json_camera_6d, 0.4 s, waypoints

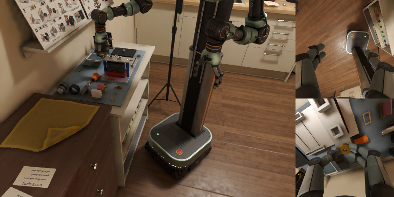R -278 -277 1316, -3 77 63, -54 52 -66, 18, tips 0 -18 144, 12 17 146, -12 15 146. L 267 -90 964, -2 77 63, -66 -49 57, 100, tips 0 60 146, 12 -58 147, -12 -58 147. Base. Camera 789, 2 -77 -63
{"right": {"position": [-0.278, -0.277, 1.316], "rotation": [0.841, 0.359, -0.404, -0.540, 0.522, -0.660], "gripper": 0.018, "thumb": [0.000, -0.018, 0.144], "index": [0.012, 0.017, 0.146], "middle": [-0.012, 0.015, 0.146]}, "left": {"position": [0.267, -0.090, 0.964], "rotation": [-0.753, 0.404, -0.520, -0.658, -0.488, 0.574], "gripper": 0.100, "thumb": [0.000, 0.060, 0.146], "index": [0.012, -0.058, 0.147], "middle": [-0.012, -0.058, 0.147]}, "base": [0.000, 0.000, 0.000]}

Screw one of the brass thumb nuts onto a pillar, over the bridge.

{"right": {"position": [-0.274, -0.273, 1.315], "rotation": [0.071, 0.633, -0.771, -0.997, 0.026, -0.070], "gripper": 0.003, "thumb": [0.000, -0.006, 0.140], "index": [0.012, 0.006, 0.142], "middle": [-0.012, 0.009, 0.144]}, "left": {"position": [0.267, -0.089, 0.964], "rotation": [-0.753, 0.403, -0.520, -0.658, -0.489, 0.573], "gripper": 0.100, "thumb": [0.000, 0.059, 0.145], "index": [0.012, -0.058, 0.147], "middle": [-0.012, -0.058, 0.147]}, "base": [0.000, 0.001, 0.001]}
